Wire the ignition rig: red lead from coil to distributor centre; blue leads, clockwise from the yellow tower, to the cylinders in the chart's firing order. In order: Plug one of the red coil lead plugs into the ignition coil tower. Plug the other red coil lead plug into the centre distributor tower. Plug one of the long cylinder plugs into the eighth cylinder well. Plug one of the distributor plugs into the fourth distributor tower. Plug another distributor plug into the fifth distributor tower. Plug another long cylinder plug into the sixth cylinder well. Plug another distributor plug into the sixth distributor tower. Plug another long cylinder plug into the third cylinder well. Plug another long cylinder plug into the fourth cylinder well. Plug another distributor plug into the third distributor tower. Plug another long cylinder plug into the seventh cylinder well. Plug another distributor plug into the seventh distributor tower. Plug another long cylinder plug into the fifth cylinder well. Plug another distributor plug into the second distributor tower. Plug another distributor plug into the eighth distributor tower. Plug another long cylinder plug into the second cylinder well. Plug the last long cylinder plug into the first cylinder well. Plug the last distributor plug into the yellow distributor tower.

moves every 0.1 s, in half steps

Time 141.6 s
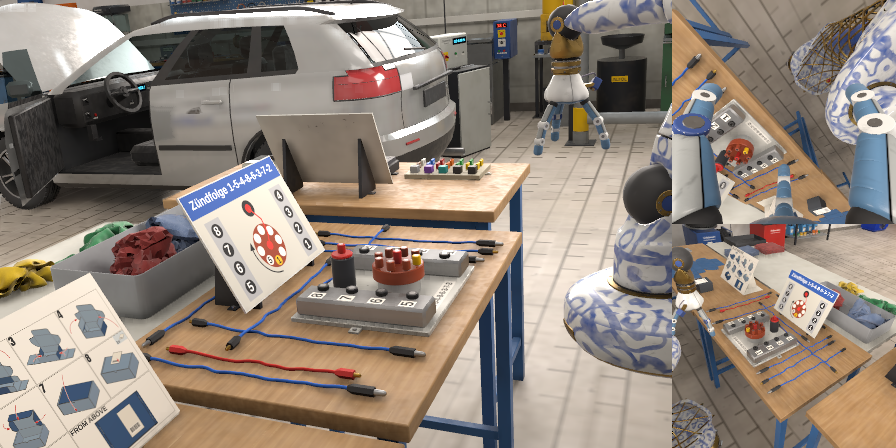C517 R616586640501600501499501400142t500418647i571541647m429541647e665520576

hold
B502503498
B507509492
B513518484
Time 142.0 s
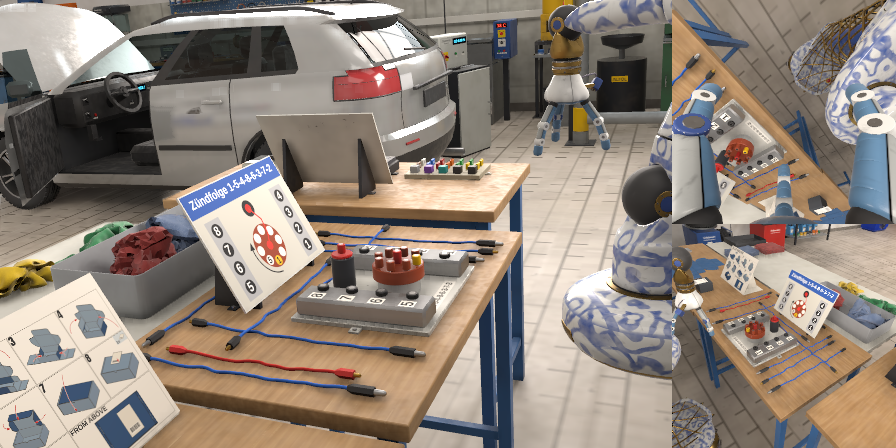C517 R615586638500600501497501400142t500418647i571541647m429541647e664520574

B519526476
B526534468
B531540462
B535546458
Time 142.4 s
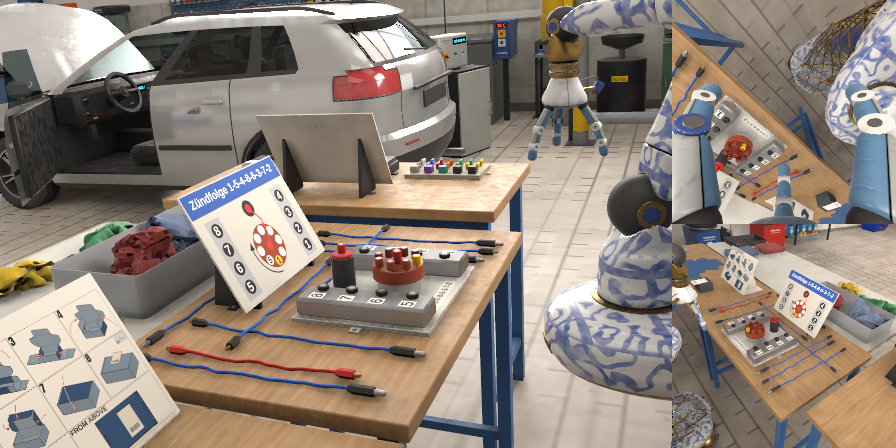C517 R611586628500600501489501401142t500418647i571541647m429541647e653520559

B538550454
B541552452
B541552451
B540552452
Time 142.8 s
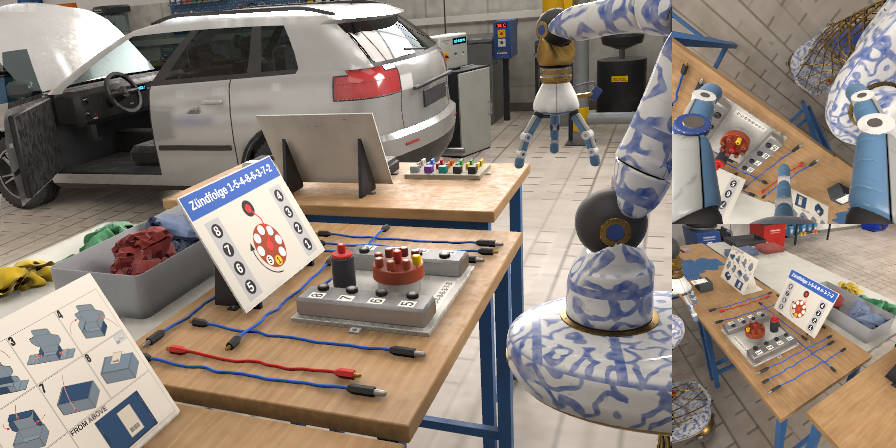C517 R600586609501600501473501404142t500418647i571541647m429541647e634520537

B538549454
B535545458
B531540463
B525534470
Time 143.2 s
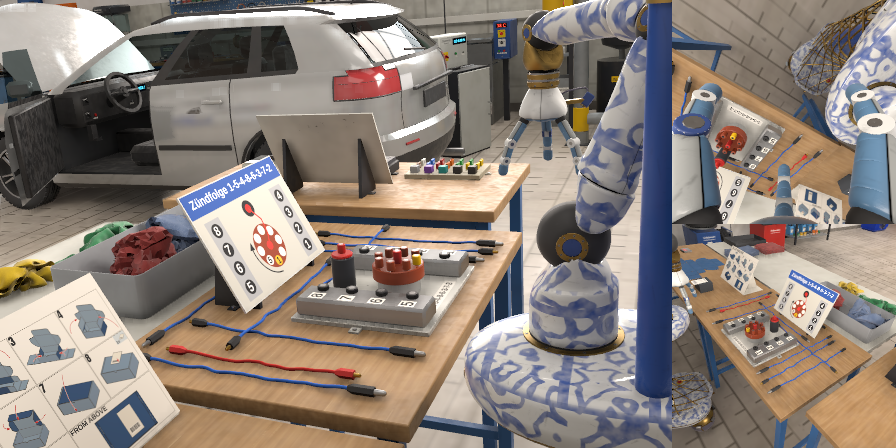C517 R591586596501600501462501408142t500418647i571541647m429541647e614520520

B519526477
B513517484
B506508492
hold
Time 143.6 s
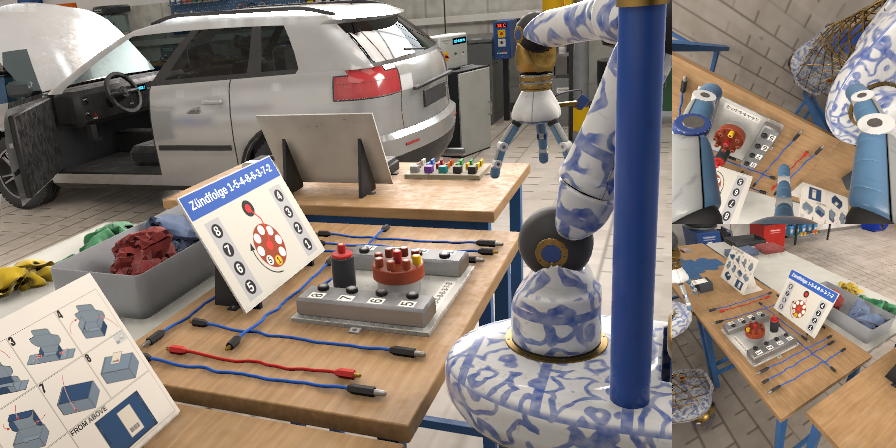C517 R587586592501600500458501409142t500418647i571541647m429541647e606520514

hold
R500488500t500504500i496498500m504498500
R496472500t500510500i492495500m508495500
R496448498t500512500i490494500m510494500
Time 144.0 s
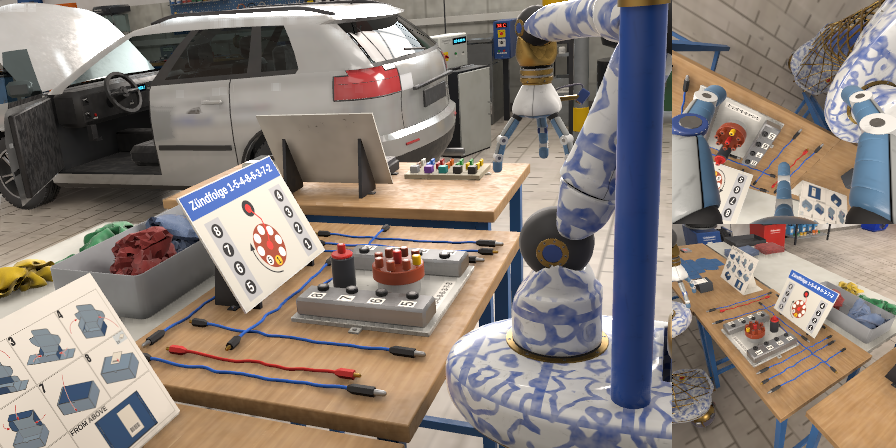C517 R587582592501600501458501409134t500425647i565537647m435537647e606520513

R490430497500502500500t500510500i491495500m509495500
R465428488500512500500t500507500i491495500m509495500
R435442476498526500500t500506500i491495500m509495500
R410484467496544502500t500505500i491495500m509495500
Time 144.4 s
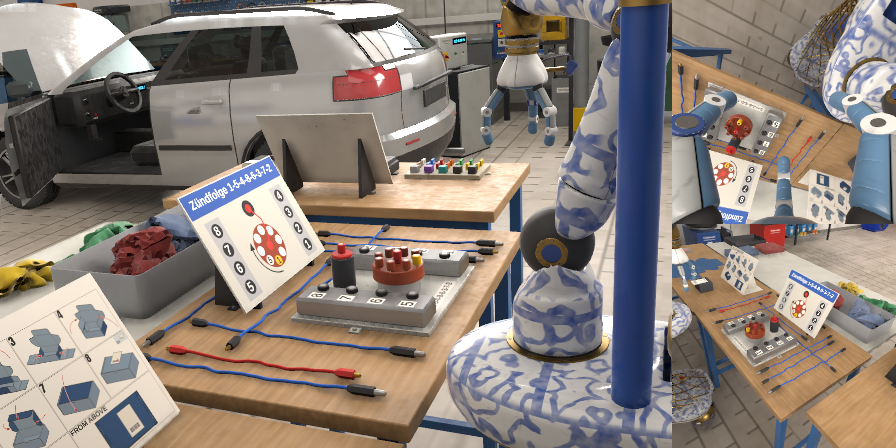C517 R577568589501600501446501416111t500435647i554531647m446531647e602519513

R398526462496556502500t500506500i491495500m509495500
R400546462496564502500t500507500i491495500m509495500
R404548465498568502500t500508500i491494500m509494500
R410546467498570504500t500508500i490494500m510494500
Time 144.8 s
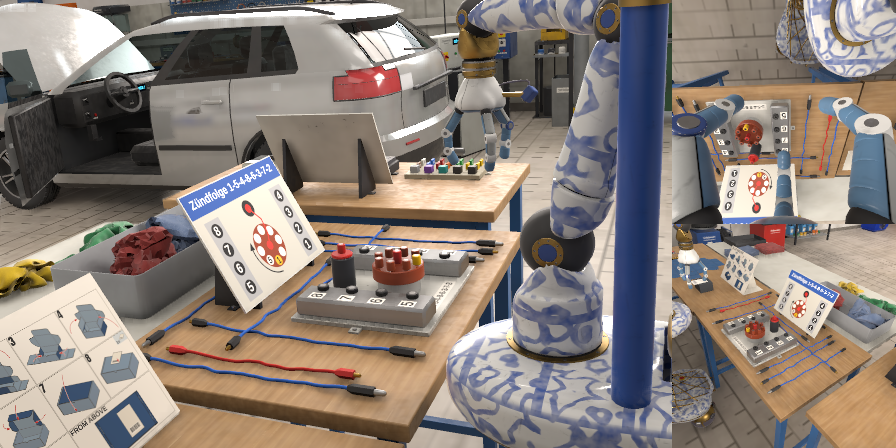C517 R556578581500600500413500451089t500443647i544525647m456525647e596517511

R414544467498570504500t500508500i490494500m510494500
R418544469498570504500t500508500i490494500m510494500
R422544470500572504500t500508500i489494500m511494500
R424542470500572504500t500510500i489494500m511494500
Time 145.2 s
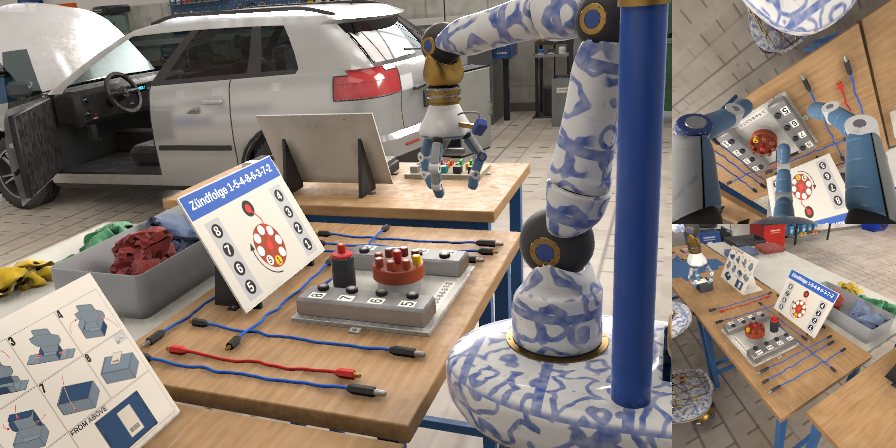C517 R540586576499600500400499495068t500452647i534519647m466519647e589516511

R425542472500570504500t500512500i495497500m505497500
R427542474500570504500t500512500i495497500m505497500
R429542474500570504500t500513500
R431544472500568502500t500506498i489494497m511494497
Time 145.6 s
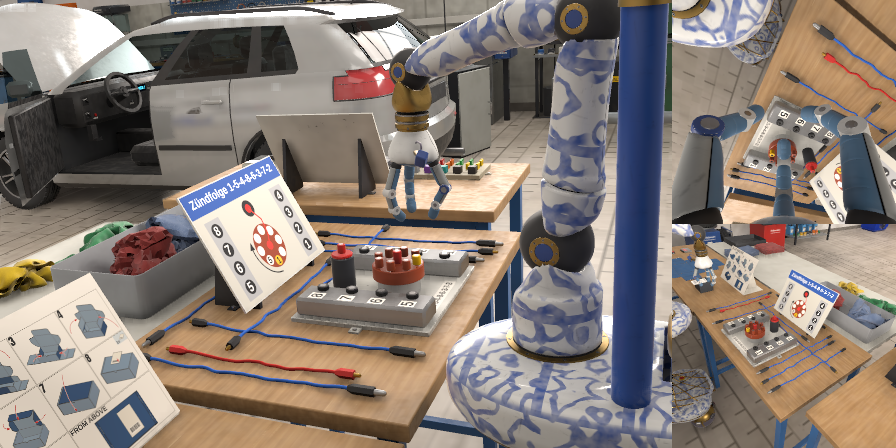C517 R522596569497600502414497551046t500468647i526515647m474515647e582514513

R433546474500566502500t500502500i498499500m502499500
R433546474502566502500t500502500
R435548474502566502500i504502501m496502501
R437552477502564504500
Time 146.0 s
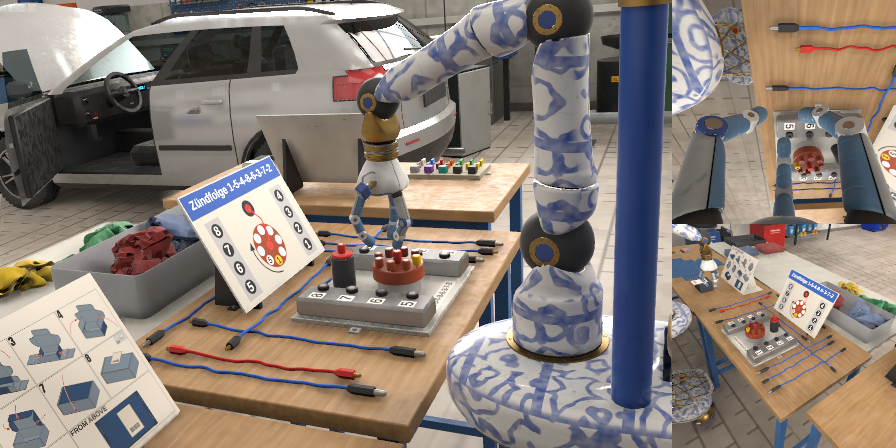C517 R508606564499600505448495585041t500470647i524514647m476514647e573514519

R439554479502562502500
R443560479502562502500
R445568479502562502500
R451580481502562502500
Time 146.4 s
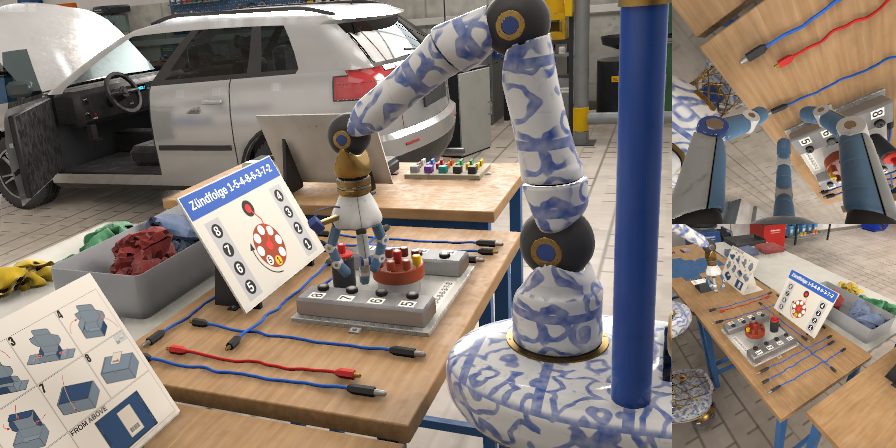C517 R497618560500600506486494599042t500471647i525514647m475514647e560515526

R457592484502564500500
R467610486502564500500
R472622490502560500500
R482618495502544502500
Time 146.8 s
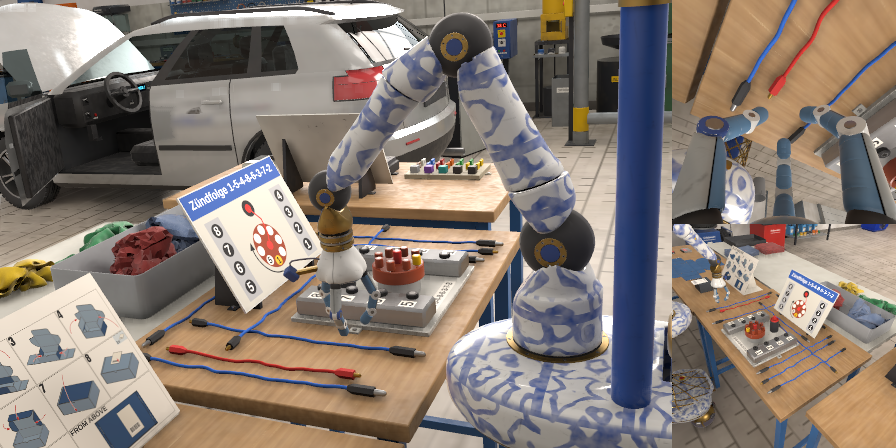C517 R489644557505600506535493593042t500471647i525514647m475514647e541521534

R490604499502526502500
R498576500502512502500
R500548500
R502522500
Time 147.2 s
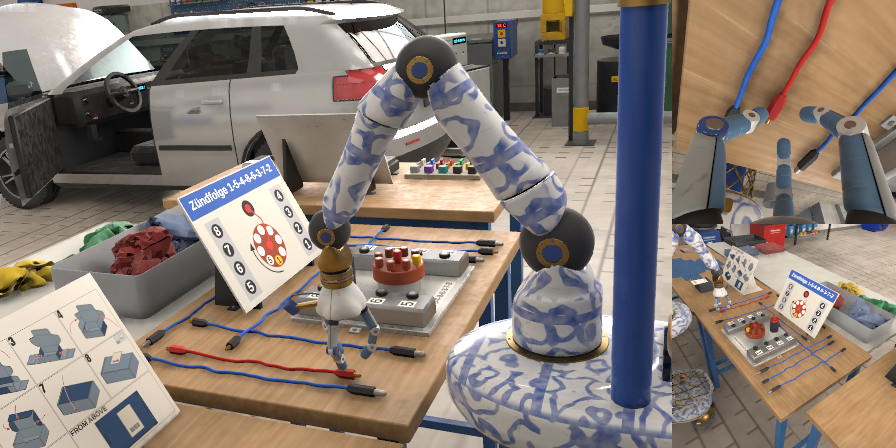C517 R488658557505600506543492590042t500471647i525514647m475514647e528529538

R502506500
hold
R500500500
Rt500493500i491495500m509495500
Ri493496502m507496502
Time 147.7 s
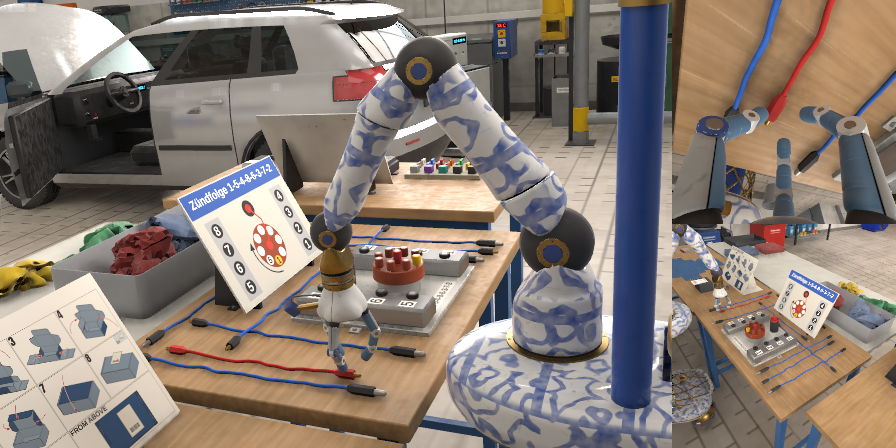C517 R488659557504600507543492590042t500470647i524514647m476514647e528529538

Ri492496501m508496501
Ri491495499m509495499
hold
hold
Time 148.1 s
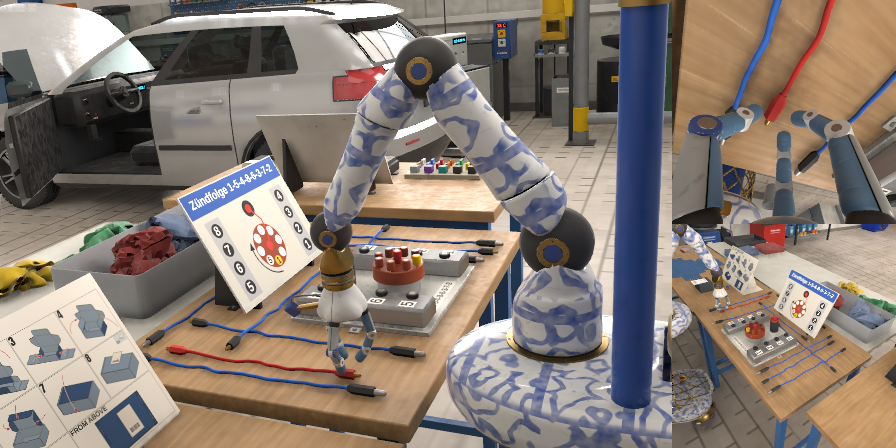C517 R488659557504600507543492590030t500464647i514508647m486508647e528529538

hold
hold
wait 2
R500500502
R498504506
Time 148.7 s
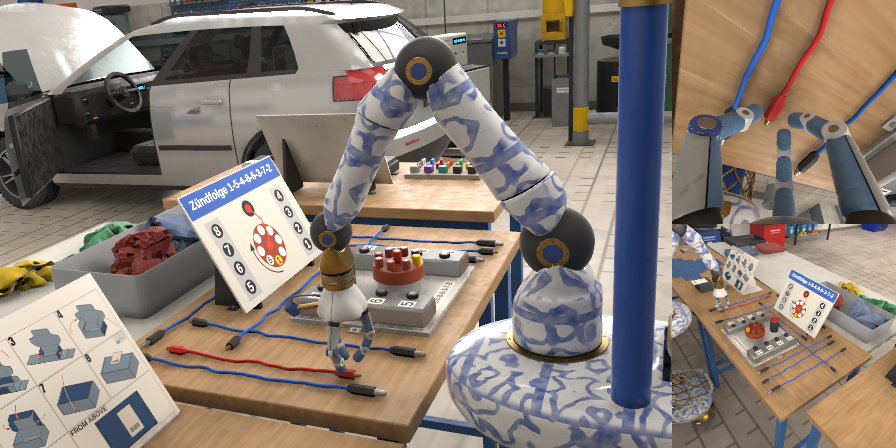C517 R488659558504600507543492590026t500464647i512507647m488507647e528529538

R498508506
R500510504
R502510502
R500510500
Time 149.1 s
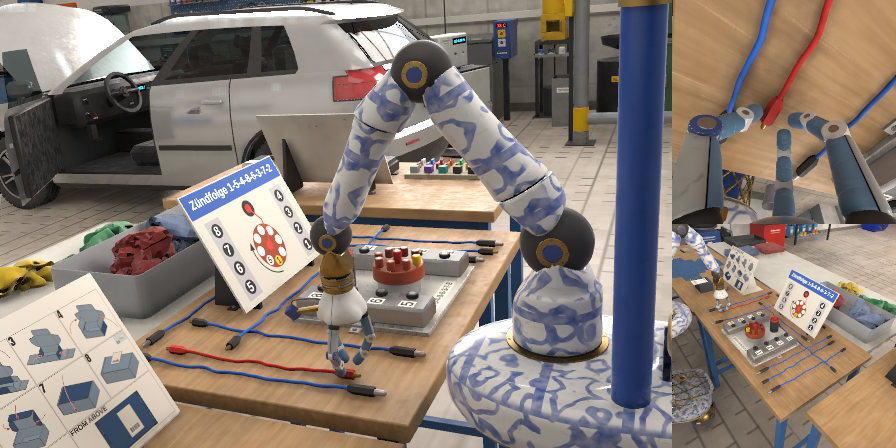C517 R488661559504600507543492590026t500464647i512507647m488507647e526530539

R500510500
R500512500
R502512502
R502510502
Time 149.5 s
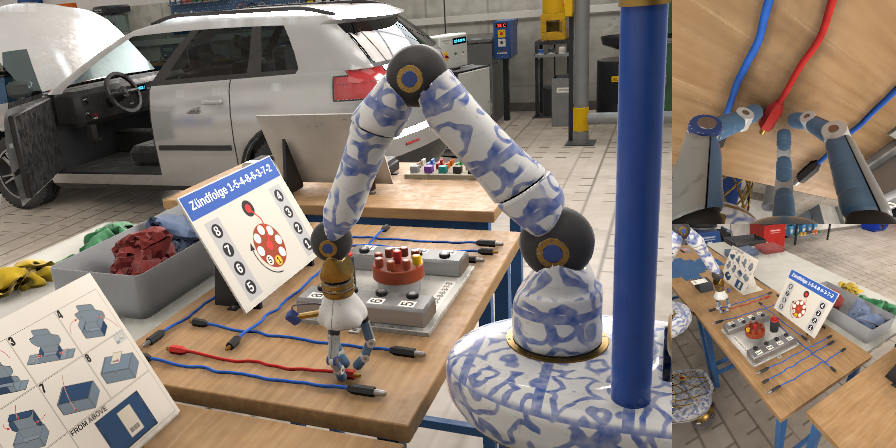C517 R488663559504600507542492590026t500464647i512507647m488507647e525532539

R502510502
R500510500
R500500500
hold
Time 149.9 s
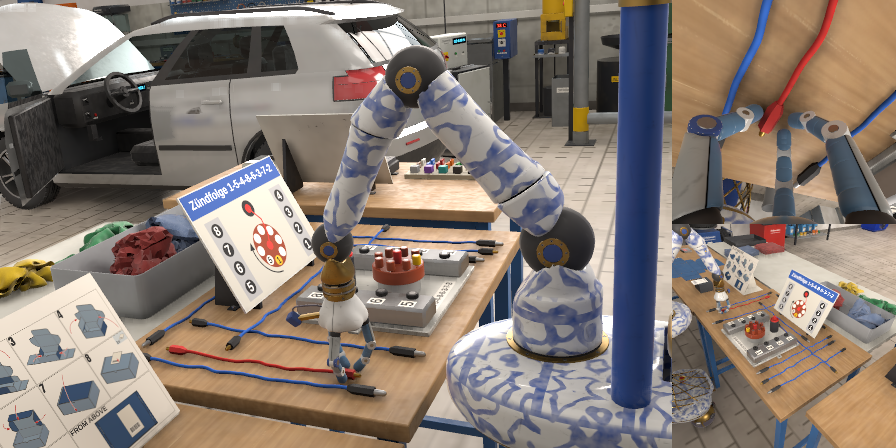C517 R488664559504600506542493590026t500464647i512507647m488507647e524532540

hold
hold
Rt500501500
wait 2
R500506502
R500514502
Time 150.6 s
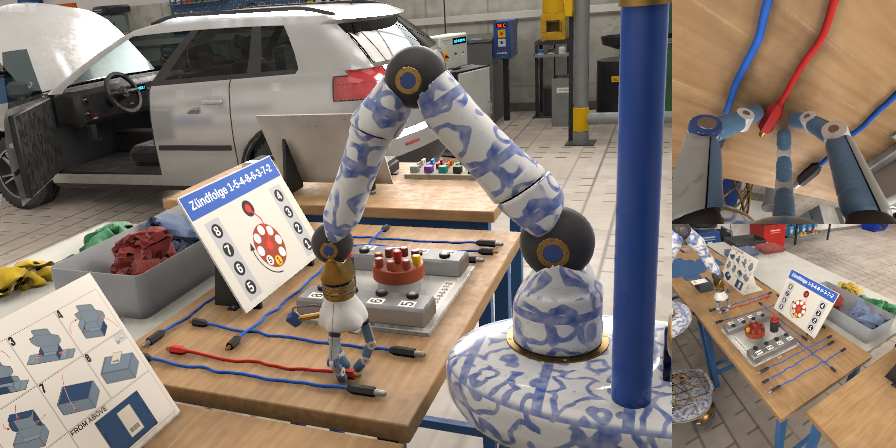C517 R488664559504600506542493590026t500465646i512507647m488507647e524532540

R500514502
R502514502502500498500
R502512504t500498501
Rt500497502
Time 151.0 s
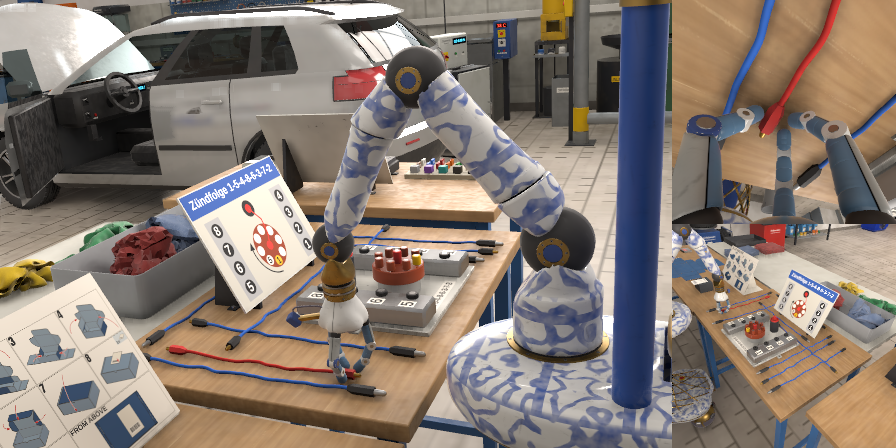C517 R488665558503600505542494591026t500465645i512507647m488507647e524532541

Rt500499501i499499500m502499500
R500512502t500503501i496498500m504497500
Rt500503501
Ri495498500m505497500
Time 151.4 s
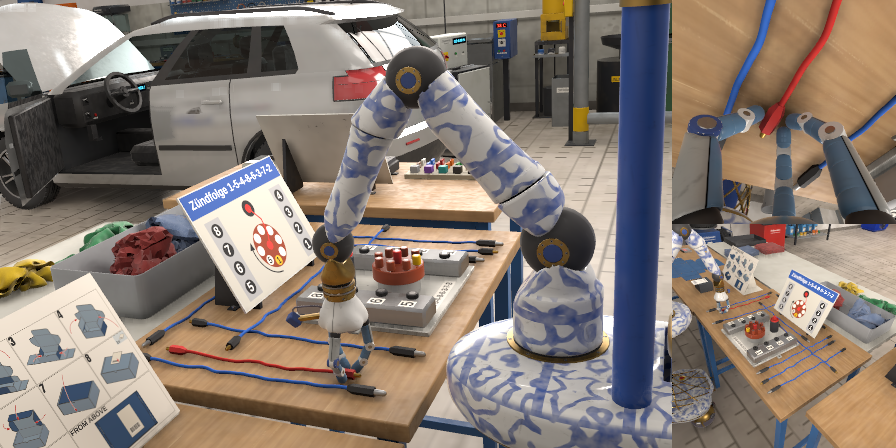C517 R487665558503600505542494591021t500466646i510505647m491505647e524532541

R502512504t500503501i495497500m505498500
Ri495497500m505498500
Rt500503501
hold
Rt500504501
hold
Rt500505500
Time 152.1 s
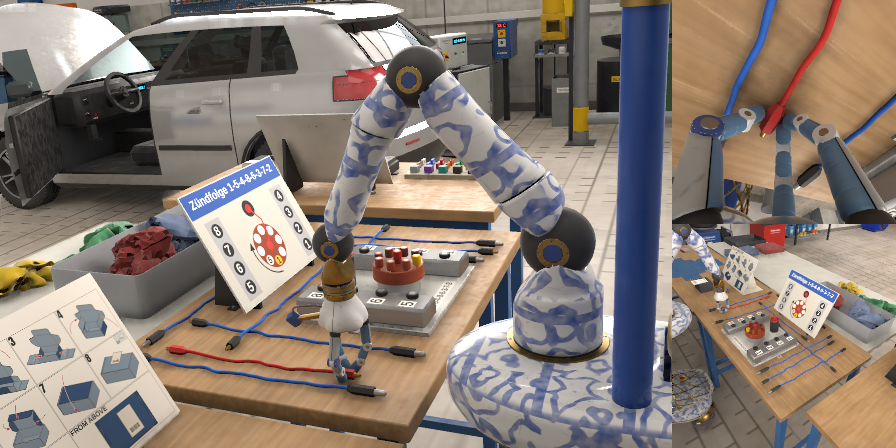C517 R487664558503600505542494591016t500467647i507503648m494503648e524532541

Rt500505500
Rt500505500
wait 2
Rt500505500
hold
Rt500503499i494497497m506497497
Rt500514495i481490487m519490487
Rt500524491i471484476m529484476
Rt500527488i467483469m534483469
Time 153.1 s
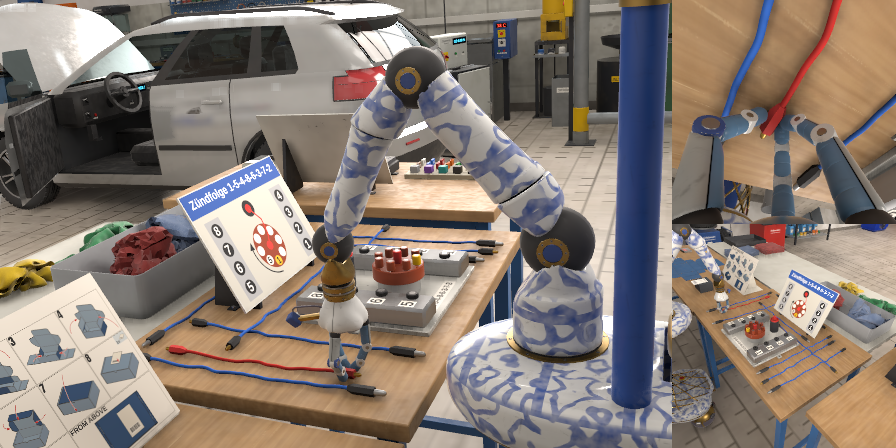C517 R487665559503600506542494591010t500471645i505500646m495500647e524532541

Ri468484470m533484470
Rt500525489i468484471
hold
hold
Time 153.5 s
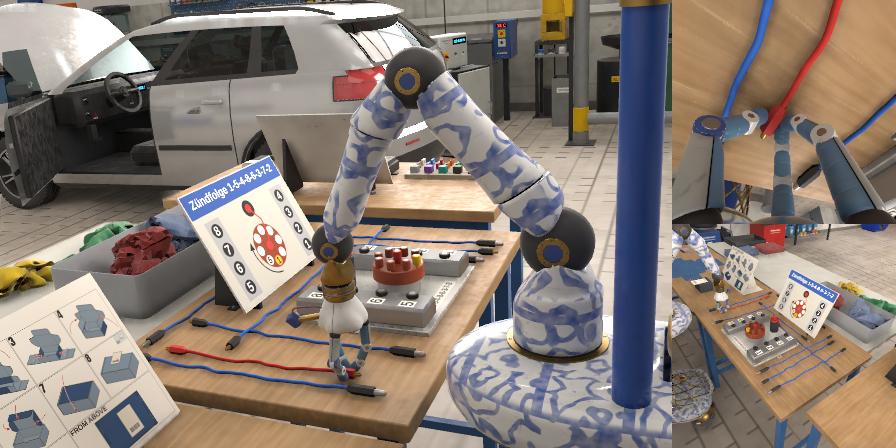C517 R487665559503600506542493590010t500471645i505500646m495500646e524533540

R504502502
R506490502
R510466503
R516442503
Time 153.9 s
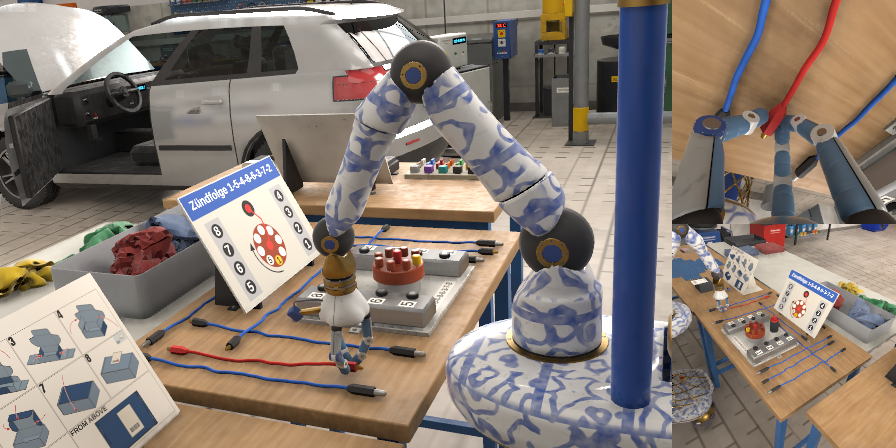C517 R489662559504600507542492590009t500472645i505500646m495500647e526530539

R528424504
R538410506
R546398508
R553392511
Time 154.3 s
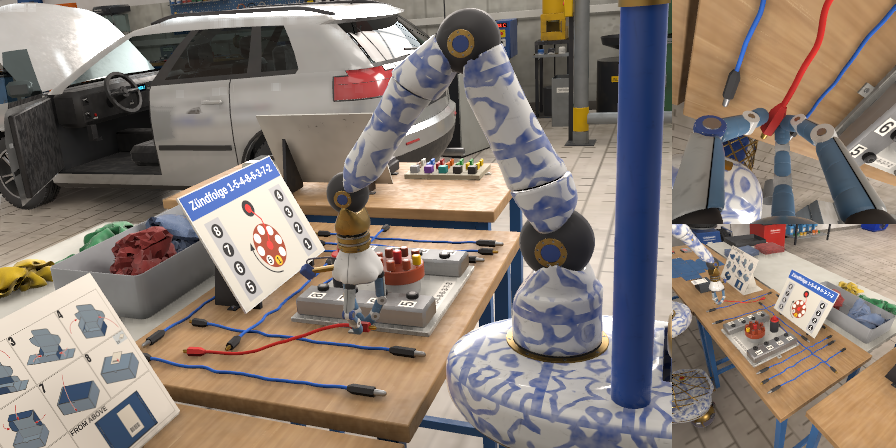C517 R498640561503600507542492590009t500472645i505500646m495500647e544520533

R557392513498500498500
R557392513
R559392515
R559394521
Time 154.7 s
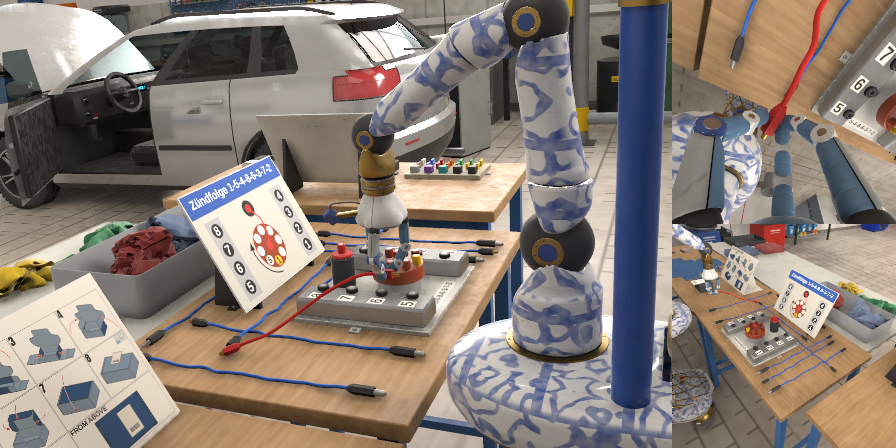C517 R509619563503600507542492590009t500472645i505500646m495500647e566514523

R546410543
R528436570498498498500
R495470596500492498500
R466496610500486498500
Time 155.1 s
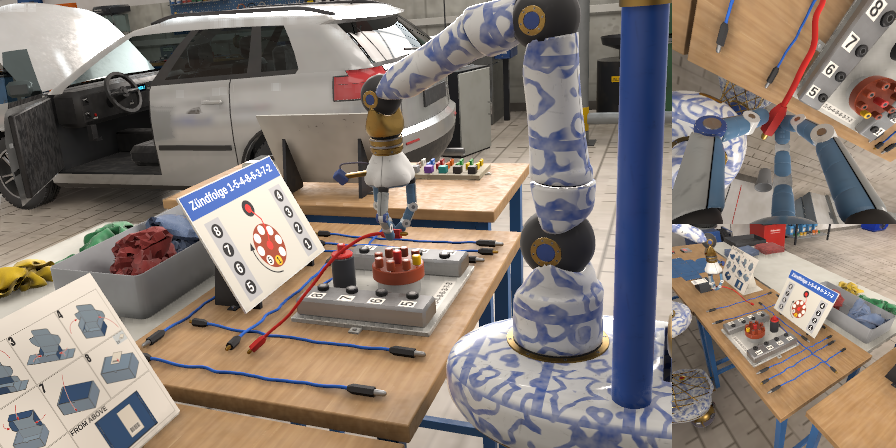C517 R514605580504600506539493592009t500472645i505500646m495500647e570514523

R450510615500482498500
R448516615502478502500
R450518615507476518500
R452518612512476537500t500523490
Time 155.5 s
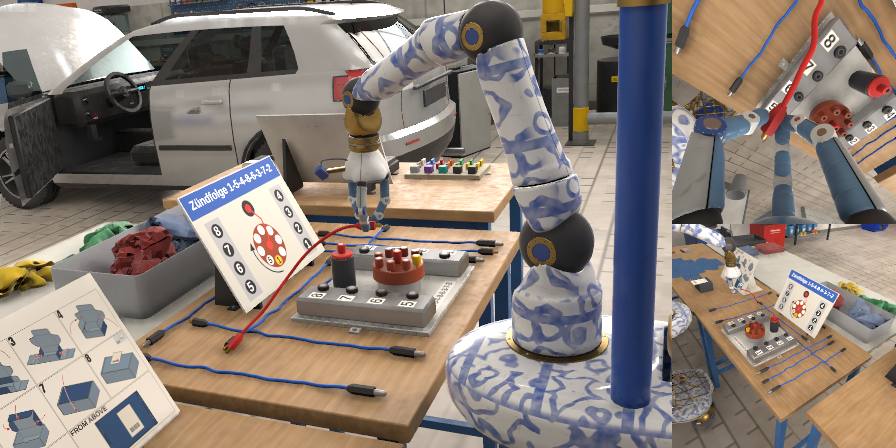C517 R503608604495600508524494597009t500472645i505500646m495500647e554518538

R460516600513478549500
R467514588511480555500
R474512579509484555500
R478512573509488553500
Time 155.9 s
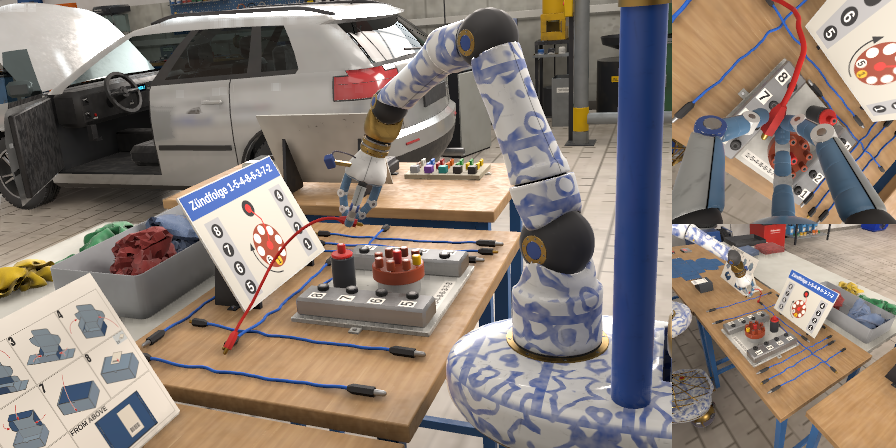C517 R496611620462592510513494599009t500472645i505500646m495500647e554521548

R480514571507488554500
R482518575505488556500
R483522587503490560500e546558611
R485526595503490564500
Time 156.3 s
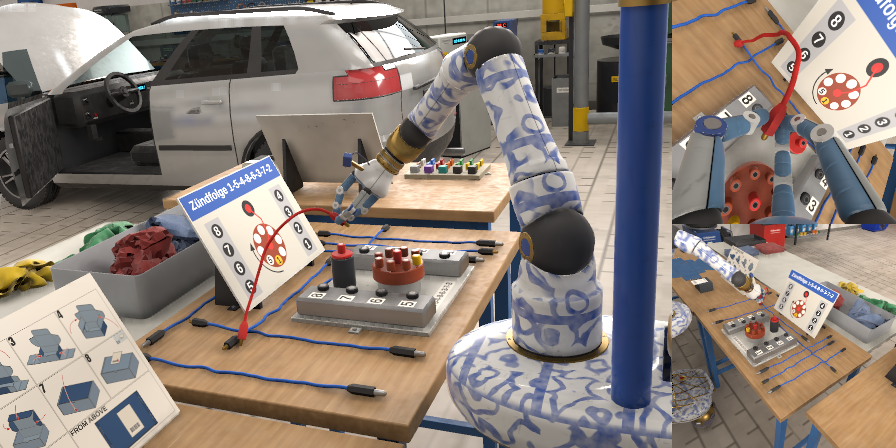C517 R490614639425566507505496600009t500473645i505500646m495500647e561529567

R492530604503494564500
R498536602503498558500
R501544586502502540500
R503548564501502520500
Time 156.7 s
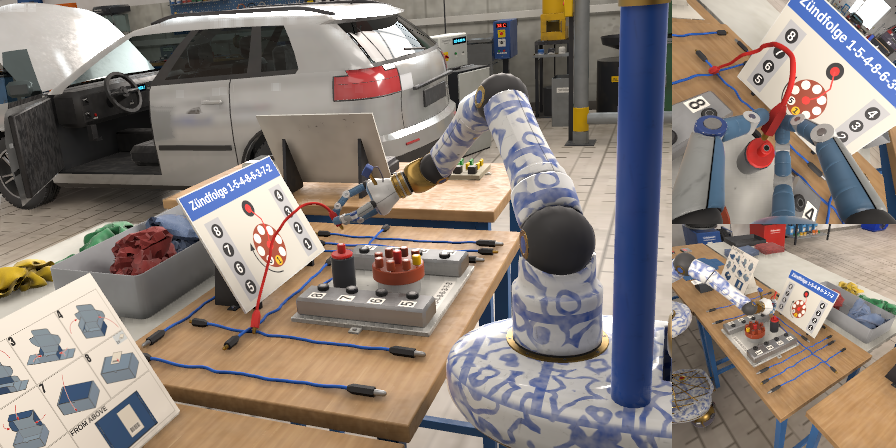C517 R489622659407538505504497600009t500473645i505500646m495501647e569552590

R502540538
R501528520
R502514508500502502500
R500506502
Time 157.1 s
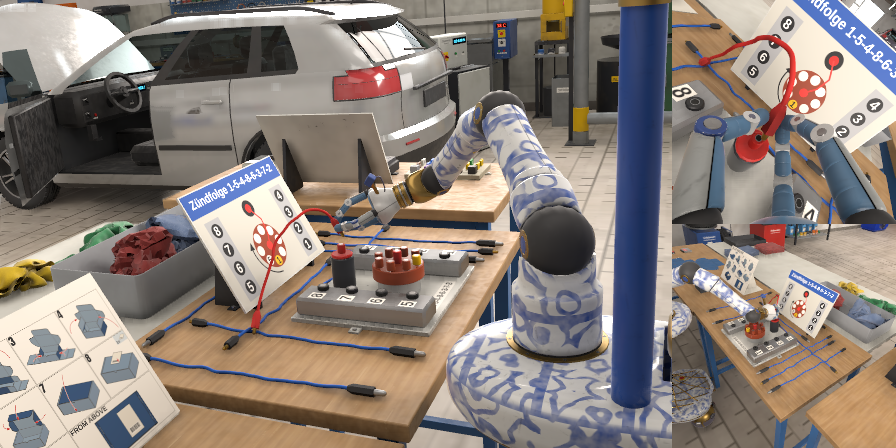C517 R489627663407536505504496600009t500473645i505500646m495501647e569560595

hold
hold
hold
hold
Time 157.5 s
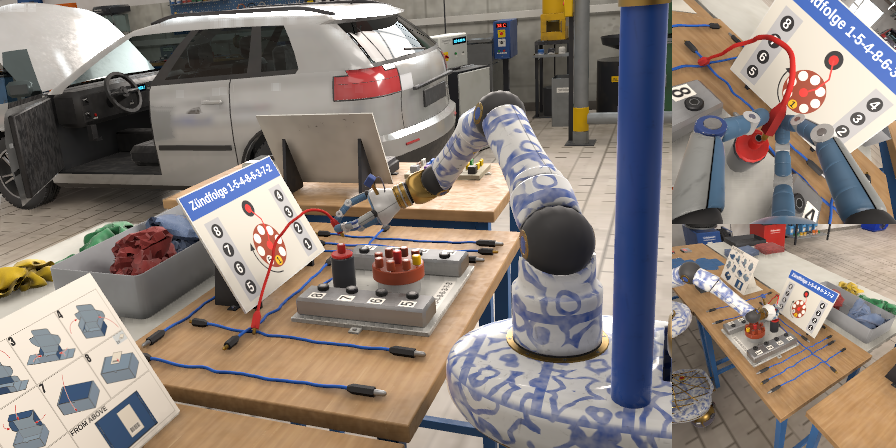C517 R489627663407536505505496600009t500473645i505500646m495501647e569560595

hold
hold
hold
hold
hold
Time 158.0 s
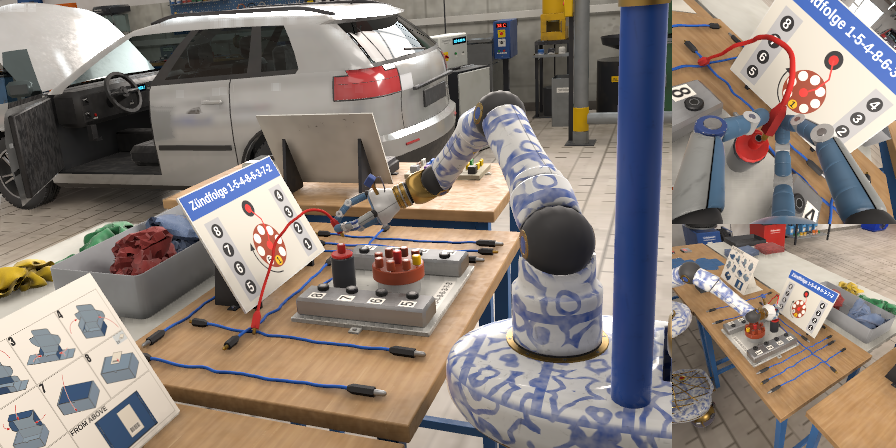C517 R489627663407536505505496600009t500473645i505500646m495501647e569560595

hold
R500500500500500504500
R500502500499500510500
R500506500499500516500
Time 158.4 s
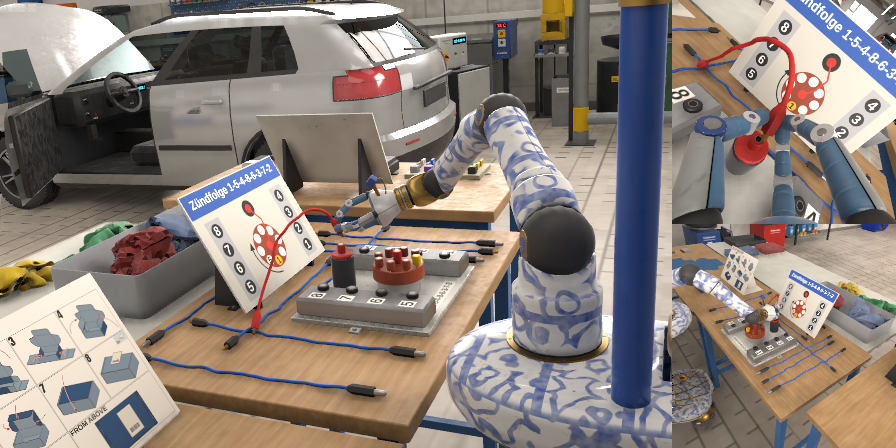C517 R489627663405531505505497600009t500473645i505500646m495501647e570562596

R500510498499500522500
R500510498499500522500
R500508500499500520500
R500506498499500516500
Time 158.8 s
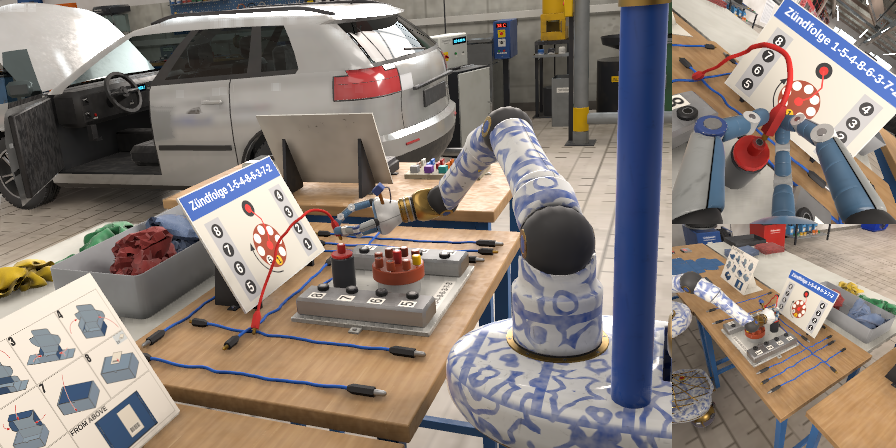C517 R489629662402517505505498600009t500473645i505500646m495501647e573569599

R500504498499500510500
hold
R500500500
hold
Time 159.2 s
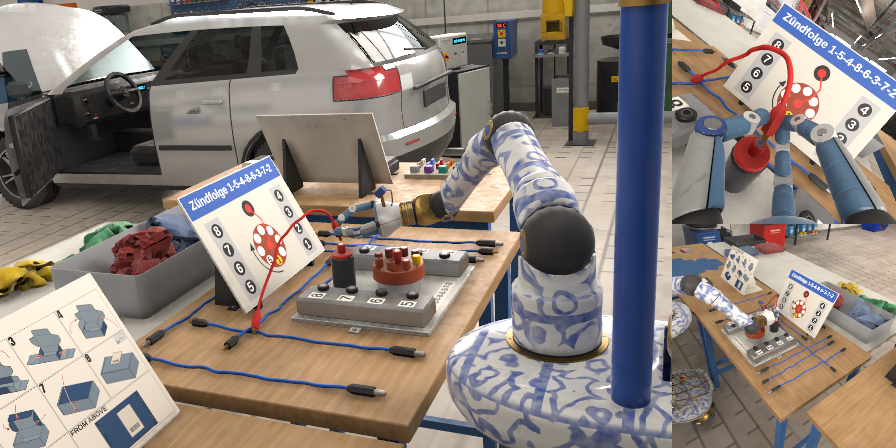C517 R489629662401514505505498600009t500473645i505500646m495501647e574571599

hold
hold
hold
hold
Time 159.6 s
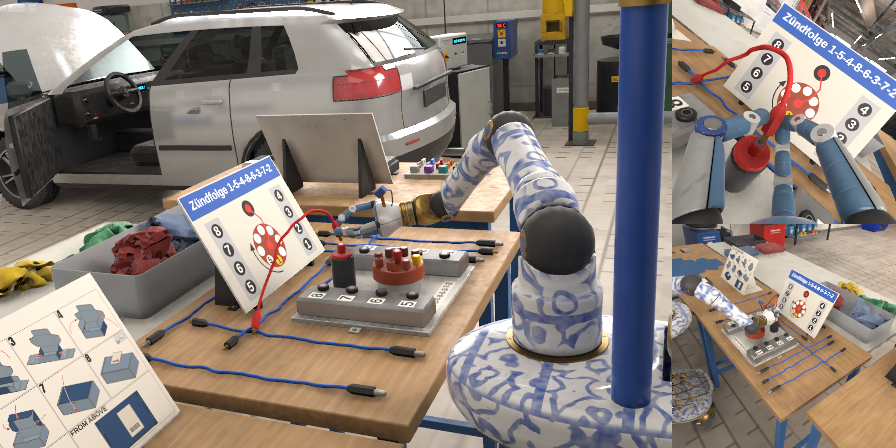C517 R489629662401514505505498600009t500473645i505500646m495501647e574571599

hold
hold
hold
hold
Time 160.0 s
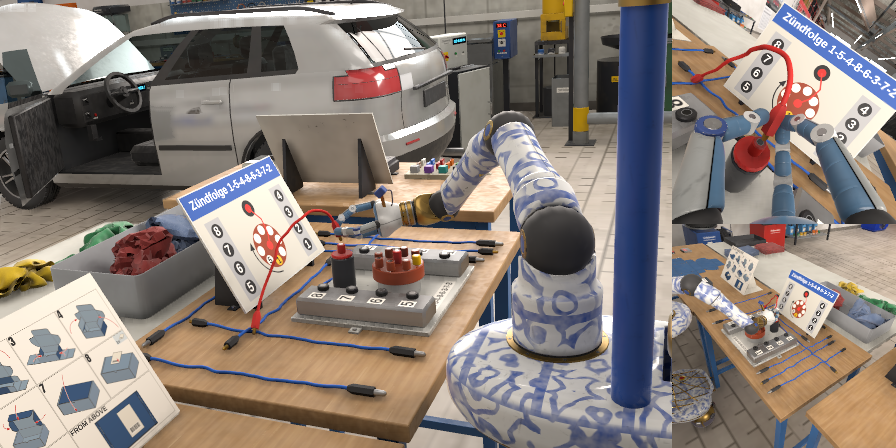C517 R489629662401514505505498600009t500473645i505500646m495501647e574571599

hold
R498502498496500500500
R498506498492500502500
R498510498
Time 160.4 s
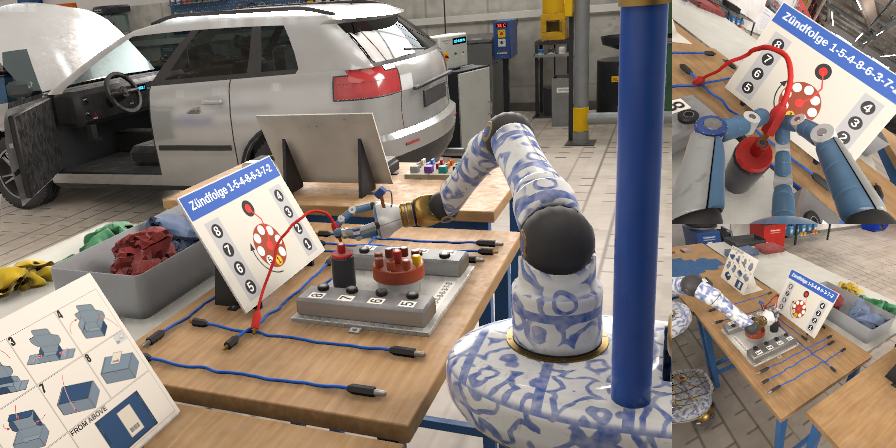C517 R489630662401514504505502600009t500473645i505500646m495501647e574572600

R500510500
R500508500
R500510500
R504508500
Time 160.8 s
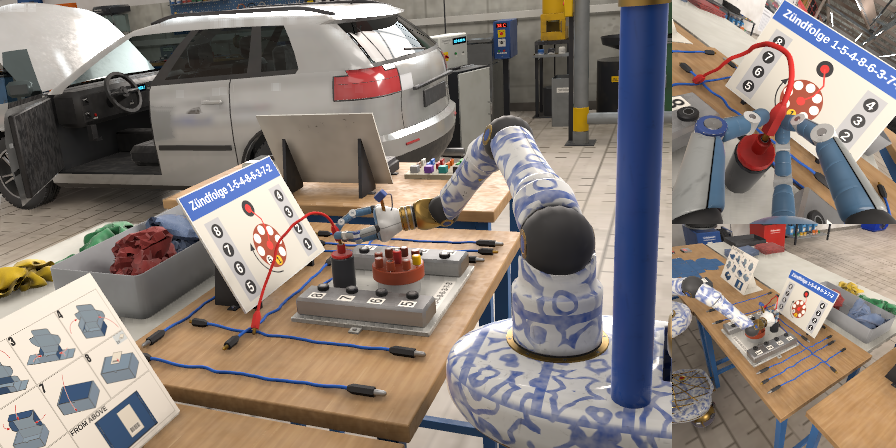C517 R488632662401513504505502600008t500473645i505500646m496501646e574573600

R508504498
R512504499
R512506501
R510504501
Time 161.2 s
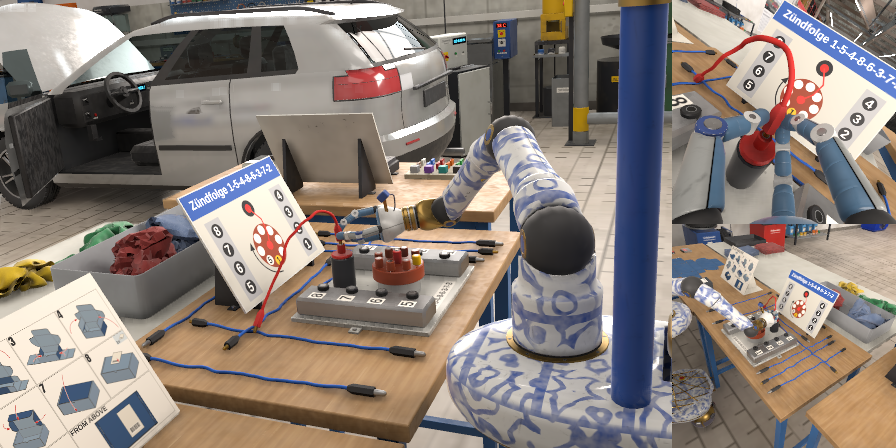C517 R490632662401513504505502600008t500473645i505500647m496500646e575573600

hold
Rm532484471
hold
hold
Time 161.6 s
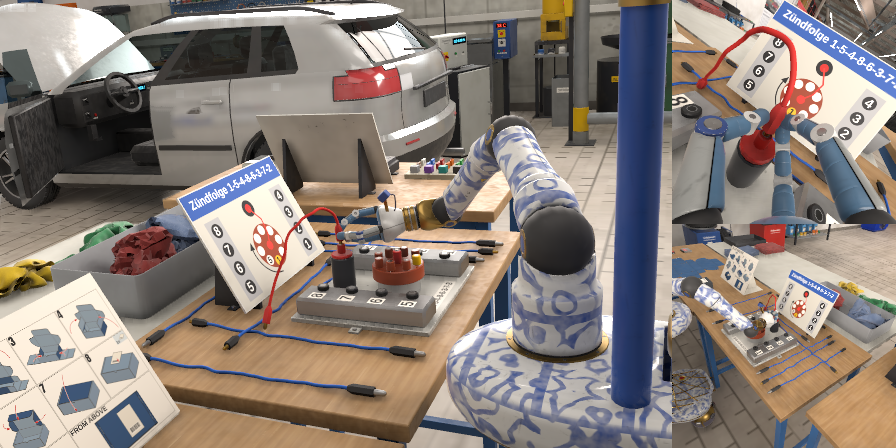C517 R490632662401513504505502600008t500473645i505500647m496500646e575573600

hold
hold
hold
R504504500498500502500
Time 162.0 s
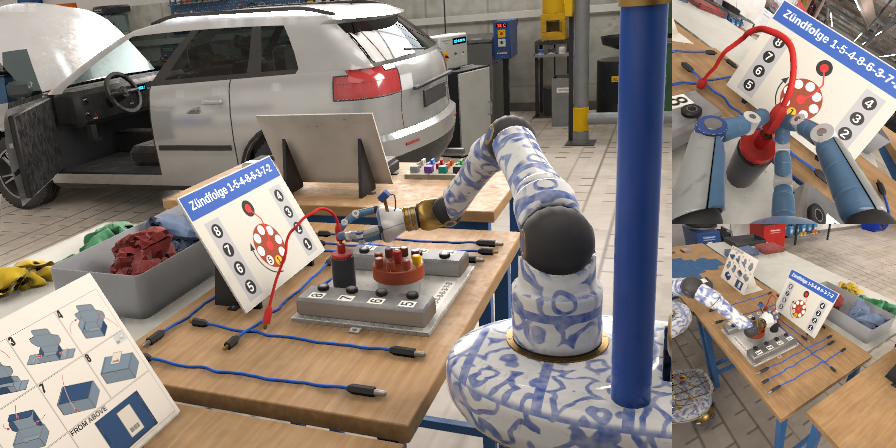C517 R490632662401513504505502600008t500473645i505500647m496500646e575573600

R506506500497500512500
R506508500499500514500
R506510500500500508500
R504512500
